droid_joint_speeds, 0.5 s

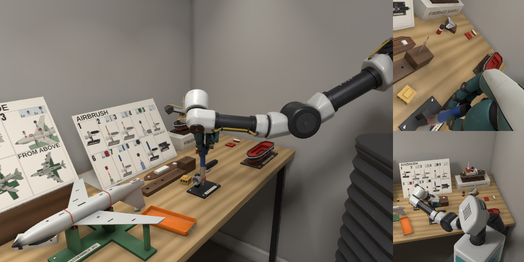R joints 53 -2 44 -37 -109 105, 571 -313 156, 0 1 -100, -37 -93 0, 9, tips 16 33 124, 24 56 125, 6 58 125, -10 41 61, -21 39 56. Torso joints 399. Base. Camera 641 625 538, -5 -95 -31, -100 5 0

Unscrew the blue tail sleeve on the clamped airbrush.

[-0.60, 0.08, 1.14, 0.29, 0.63, -1.82, 1.00, -0.001, 0.009, -0.004, -0.001, -0.003, -0.001, 0.000, -0.006, -0.003, 0.000, 0.002, -0.008, -0.001, 0.001, -0.005, 0.000, 0.000, 0.000, 0.000]
